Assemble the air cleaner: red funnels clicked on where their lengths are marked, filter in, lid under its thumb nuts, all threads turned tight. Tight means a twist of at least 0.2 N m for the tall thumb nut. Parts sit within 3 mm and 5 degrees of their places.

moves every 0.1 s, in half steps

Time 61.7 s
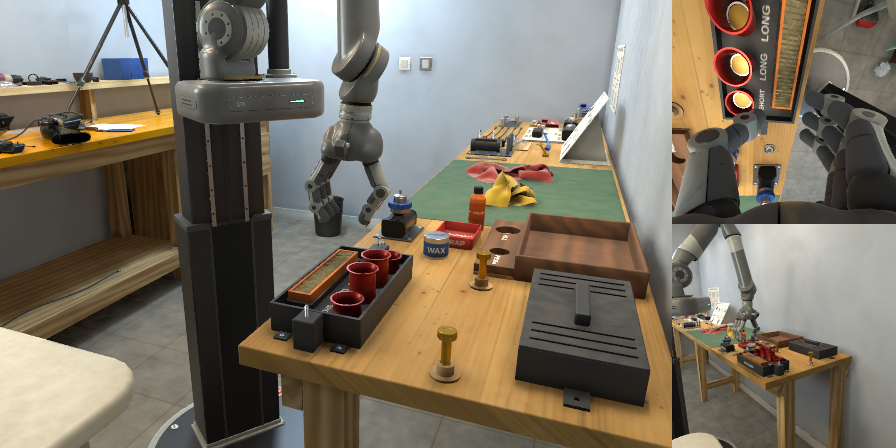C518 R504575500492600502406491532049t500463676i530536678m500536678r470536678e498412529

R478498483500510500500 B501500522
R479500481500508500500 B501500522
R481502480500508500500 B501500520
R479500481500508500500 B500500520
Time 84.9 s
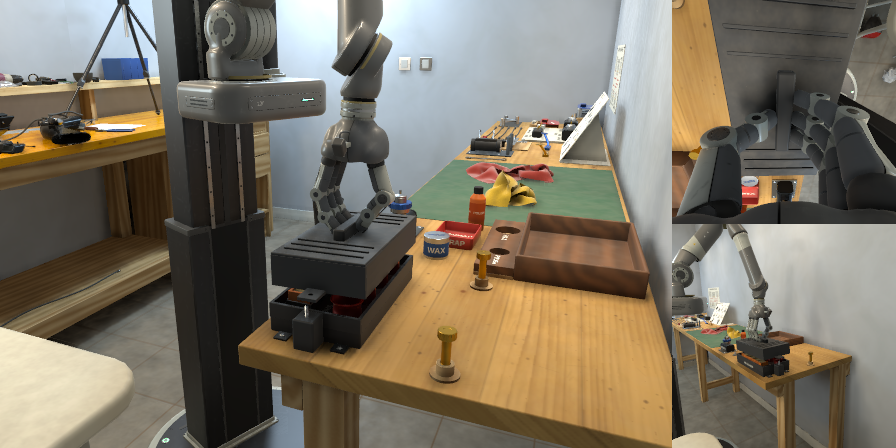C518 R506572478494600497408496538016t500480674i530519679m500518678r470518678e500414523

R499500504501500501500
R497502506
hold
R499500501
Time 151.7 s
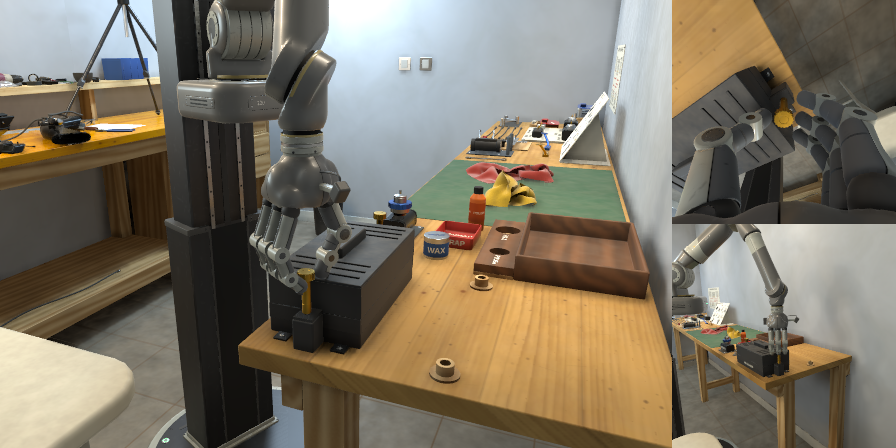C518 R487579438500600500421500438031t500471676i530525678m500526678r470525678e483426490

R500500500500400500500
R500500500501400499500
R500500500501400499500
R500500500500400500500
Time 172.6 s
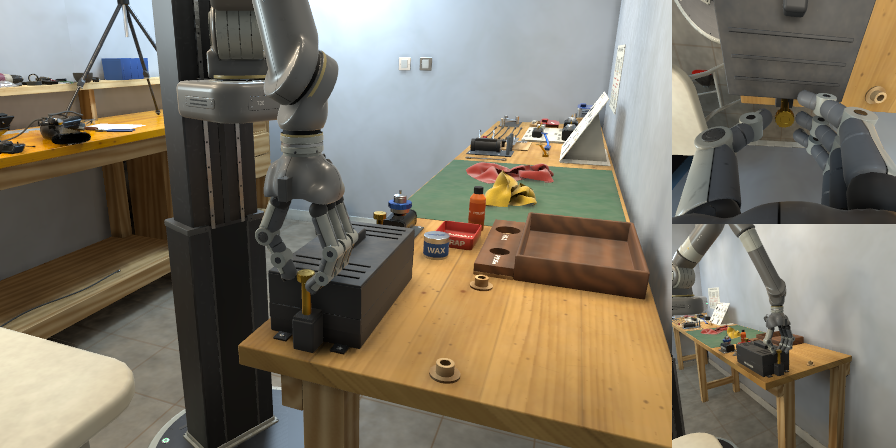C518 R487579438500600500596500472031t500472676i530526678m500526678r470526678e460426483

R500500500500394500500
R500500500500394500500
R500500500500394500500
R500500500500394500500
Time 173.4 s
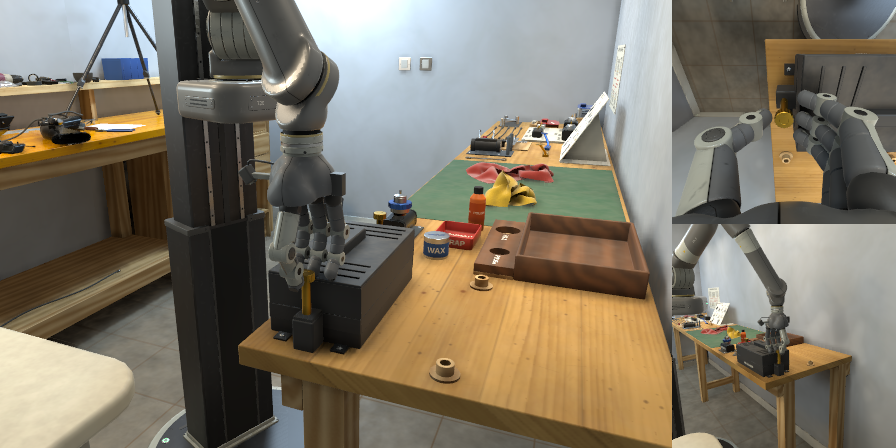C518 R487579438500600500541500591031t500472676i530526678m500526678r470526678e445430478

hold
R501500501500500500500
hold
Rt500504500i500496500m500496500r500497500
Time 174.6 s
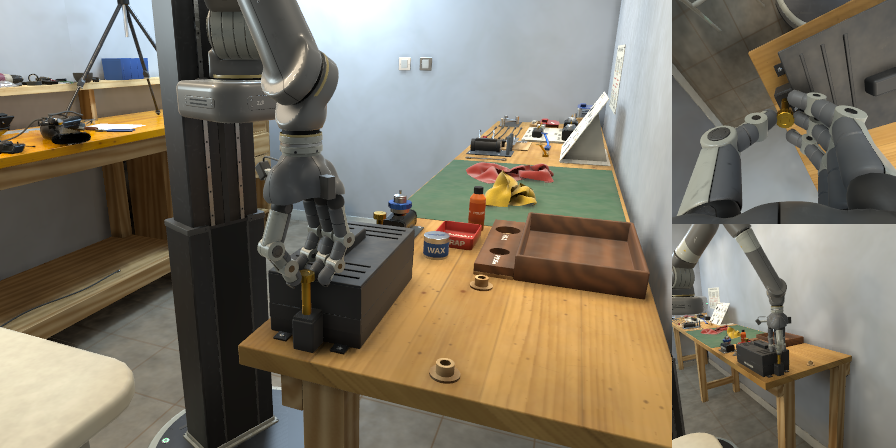C518 R486579438500600500582500558019t500480675i530510675m500523679r470512675e448429479

R501500501500606500500t500527486i500490495r500491496
R506498503500606500500t500523489i500496499m500477492r500496499
R507498502500606500500t500519492i500501501m500476492r500501501
R507498499500606500500t500517493i500502502m500477493r500502502
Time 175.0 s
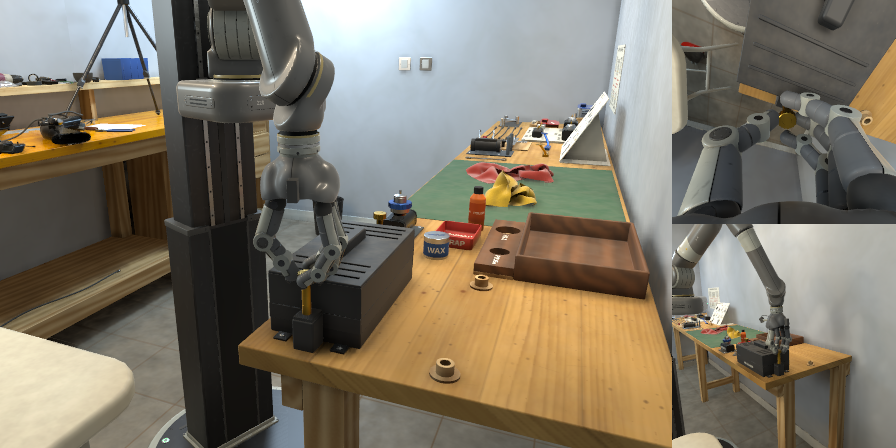C518 R486579438501600500598499479019t500482674i530504672m500524679r470506673e455427481

R506498497499606501500t500515494i500503502m500479493r500503502
R504498496499606501500t500514495i500503502m500483495r500503502
R504498496500606500500t500512495i500504501m500484495r500504501
R501498496500606500500t500510496i500504501m500486496r500504501
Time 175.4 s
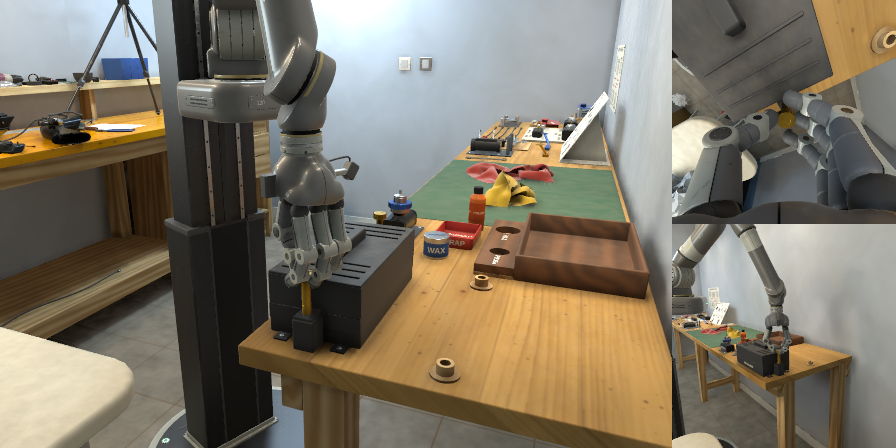C518 R487579439501600500551500414020t500481675i530508674m500524679r470510675e464425484

R500500494500606500500t500509496i500504501m500487496r500504501
R499500496500606500500t500508497m500485495
R499498496501606501500t500510497i500501501r500501501
R497500497501606501500t500513495i500499500m500484495r500499500
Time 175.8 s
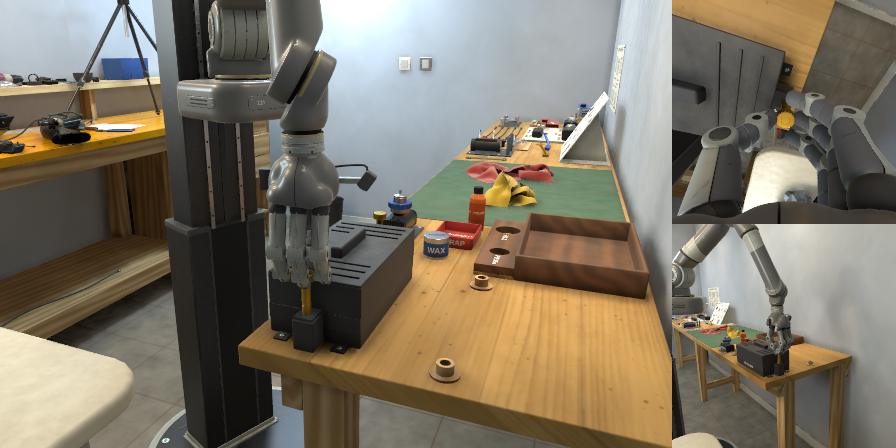C518 R488579438500600500472500404020t500479675i530511676m500523679r470513676e474425487

R496500499500606500500t500514495
R496500499500606500500m500484495
R494500500501608501500t500513495
R494500500501608501500t500512496m500485495
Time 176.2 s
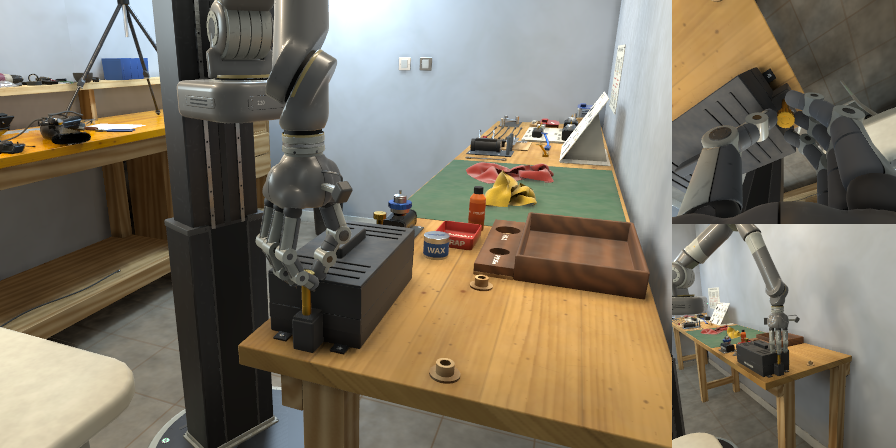C518 R488579438501600500411501455020t500480675i530510675m500523679r470512675e483426490

R493500501500606500500t500511496r500501500
R494500503500606500500t500510497i500501501m500486496
R496500504501608501500r500501501
R496500504501604501500t500510497m500487496r500501501e542514518
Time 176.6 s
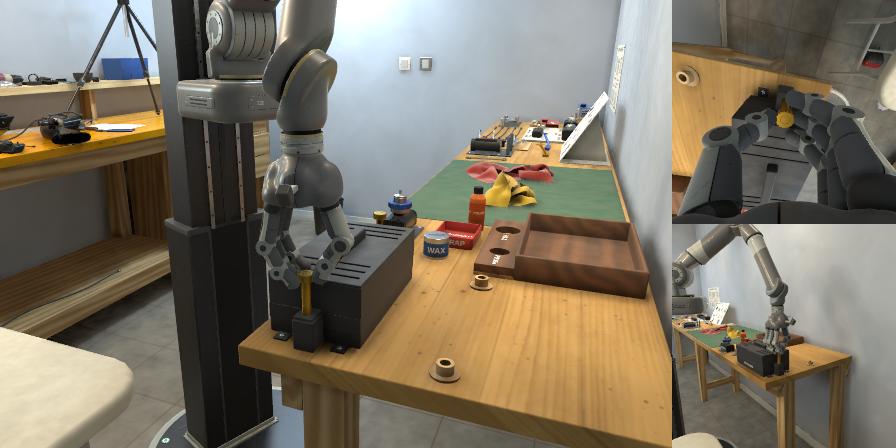C518 R487579437501600500406501535020t500479676i530511676m500522679r470513676e494429494

R496500504501586501500t500509497i500501501m500489497r500501501
R497500506500566500500t500507497i500502500m500490497r500502500
R499500504500538500500t500506497i500502500m500491497r500502500
Rt500505498i500502500r500503500
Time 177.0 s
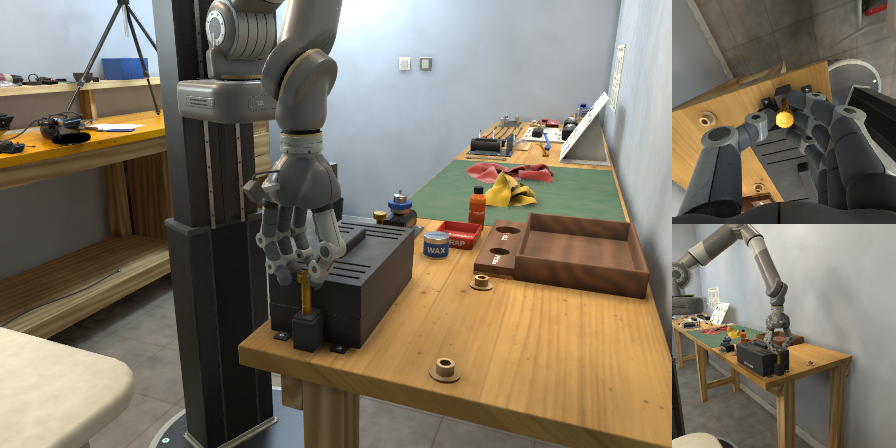C518 R487579437501600500429501570021t500478676i530513676m500522679r470515676e499431496

Rt500506498m500490497r500501501
R499500504t500511497i500499500m500488496r500499500
Rt500510497i500498500m500490497r500497500
Rt500503499i500499500m500497499r500499499
Rt500499500i500502500m500501500r500502500
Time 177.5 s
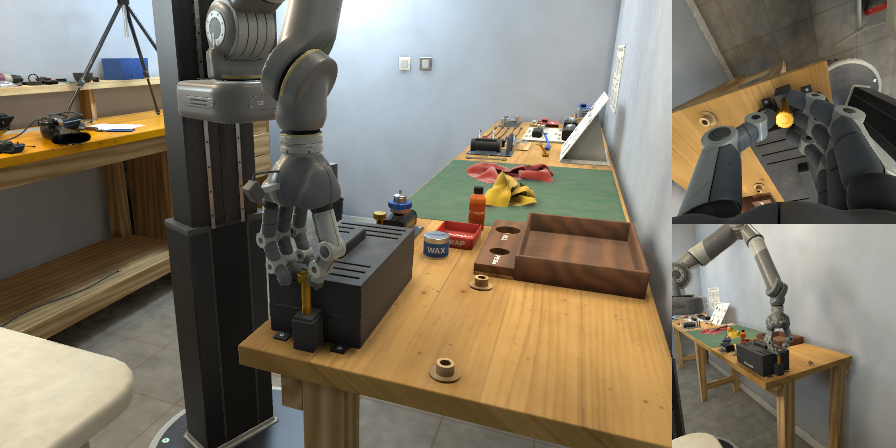C518 R487579437500600500429501570021t500477676i530512677m500522679r470514676e499431496

Rt500497500i500504500m500502500r500504500
Rt500497500i500505500m500504500r500505500
Rt500496500i500505500m500505500r500506500
Rt500495499i500509501m500504499r500507501
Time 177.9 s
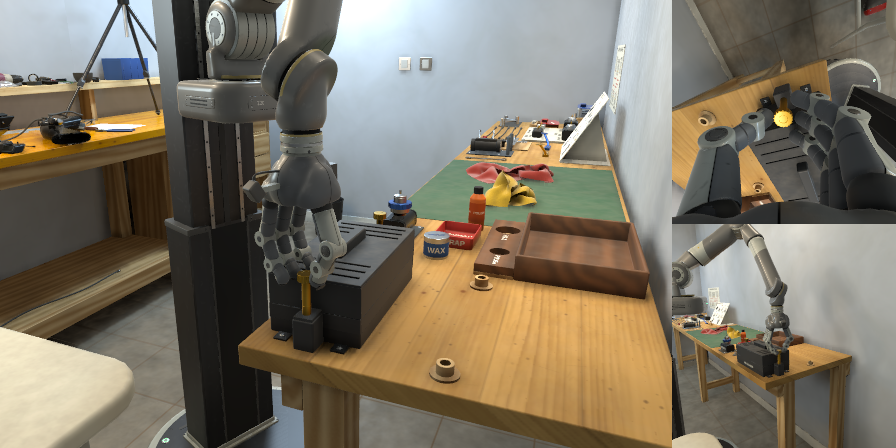C518 R487579438500600500428500570030t500473676i530518677m500526679r470520676e499431496

Rt500497499i500508501m500501499r500506501
Rt500499499i500506501r500504501
Ri500504501
R500498500r500502501
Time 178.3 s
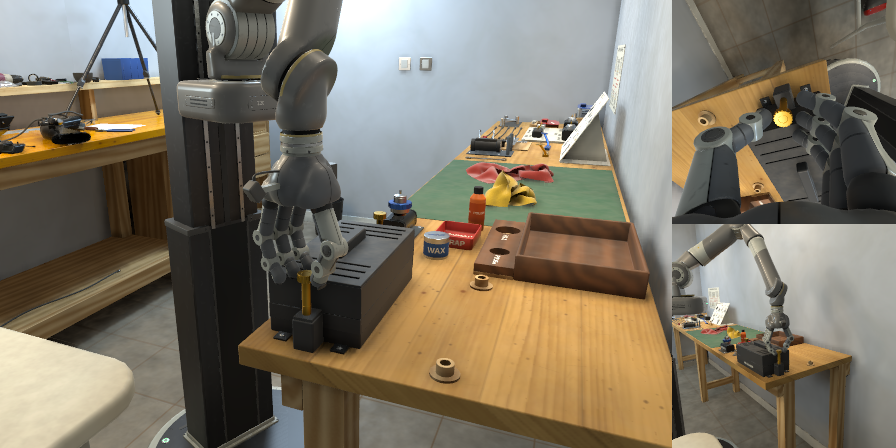C518 R487579438500600500428500570032t500471675i530525678m500527678r470525678e499431496

R500488500
R500476500
R500470500
R500472500
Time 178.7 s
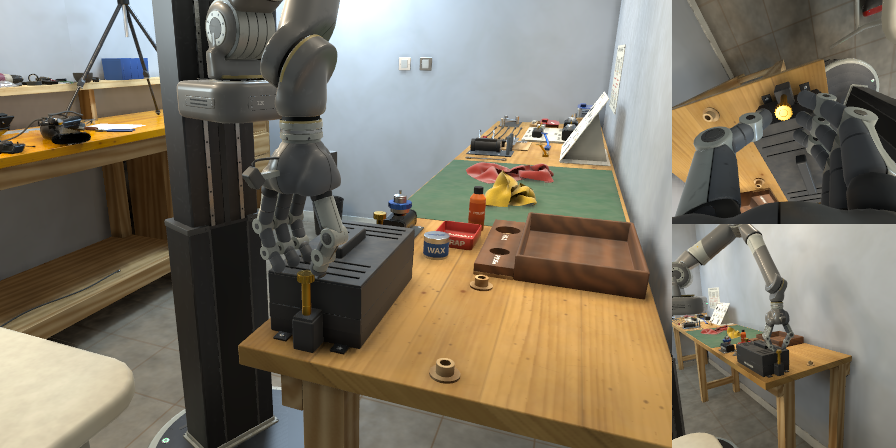C518 R487574438501600500428501570032t500471675i530526678m500527678r470526678e499428499

R500484500
hold
R500500500
hold
Rt500500501i500501500r500501500
Rt500491504i500514503m500509503r500514503
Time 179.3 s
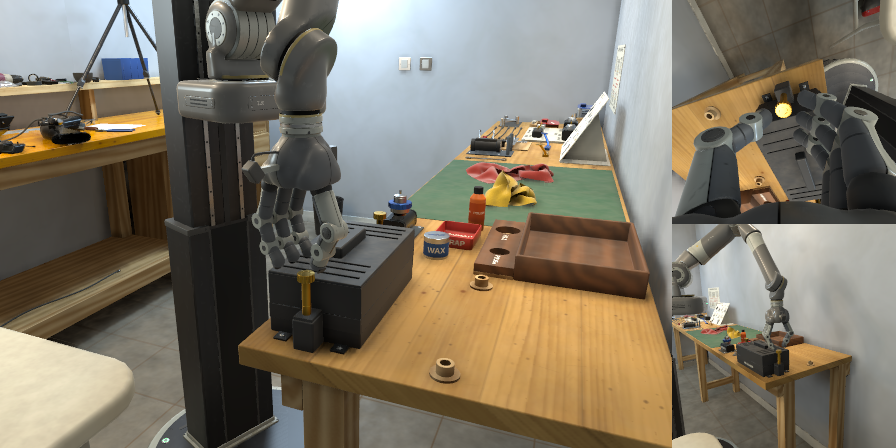C518 R487572438500600500428500570032t500471675i530526678m500527678r470526678e499427500

Rt500470507i500540506m500529505r500539506
Rt500450504i500571495m500550503r500571495
Rt500447497i500573483m500552497r500573483
Rt500462494m500536494r500549481
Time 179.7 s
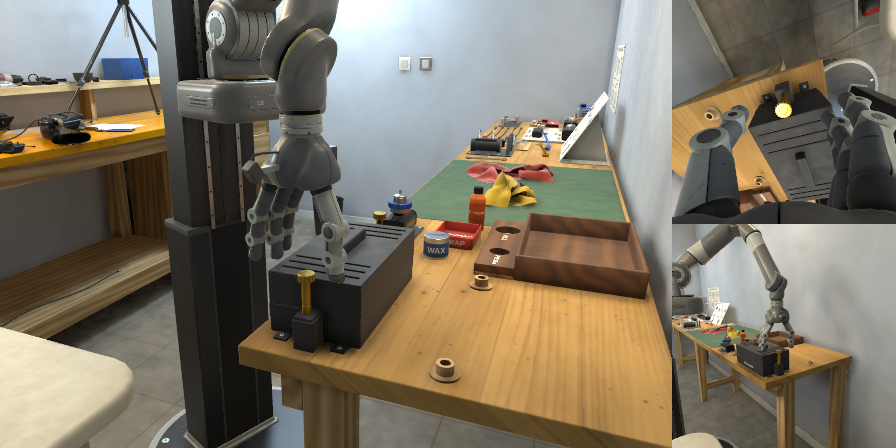C518 R487572438500600500428500570121t500429682i530593677m500573683r470593678e499427500

Rt500478494i500524486r500524486
Rt500490496i500512491r500513490
Rt500496498i500509492r500512490
Rt500502499i500508493m500497500
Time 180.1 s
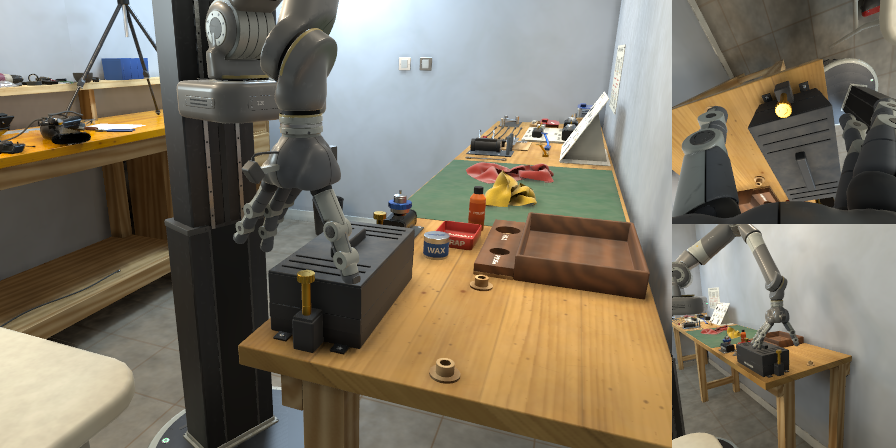C518 R487572438500600500428500570152t500409677i530619662m500590678r470620661e499427500

R500498500500492500500t500511499m500488500
R500498500500482500500
R500498500500466500500t500510499m500490499
R500498500500452500500t500508499m500490499
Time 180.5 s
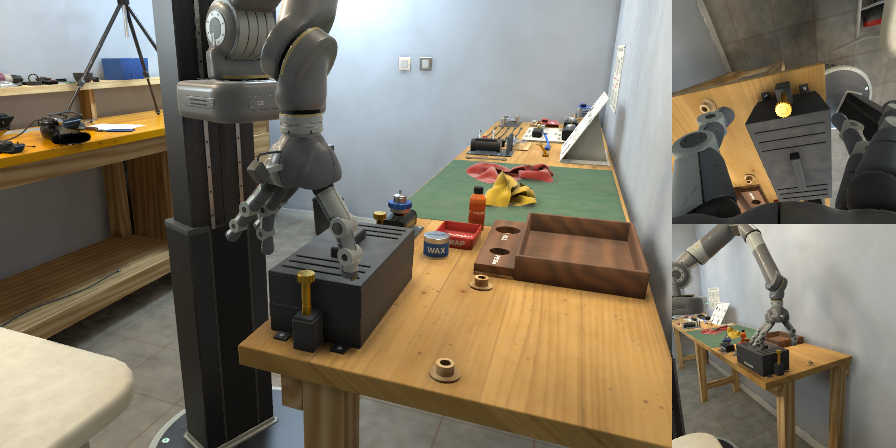C518 R487572438500600500419500558134t500420676i530624657m500577678r470625657e497426499

R499498499500438500500t500507500m500489500
R500498500500428500500t500507500m500488500
R500498500500422500500t500507500m500488500
R499498501500422500500t500507500m500488500
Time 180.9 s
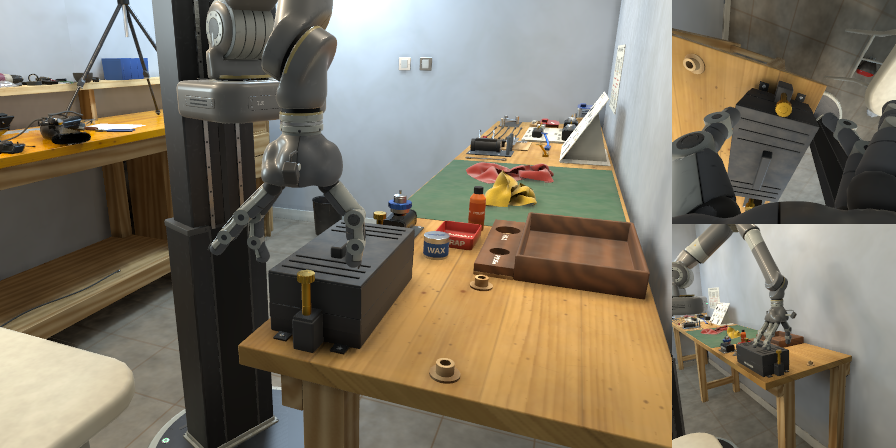C518 R487572438500600500400500508111t500428676i530624657m500563678r470625657e490424497

R500500500500422500500t500508500m500488500
R500500500500420500500t500508500m500488500
R500498500500420500500t500509500m500488500
R500498500500422500500t500509500m500488500
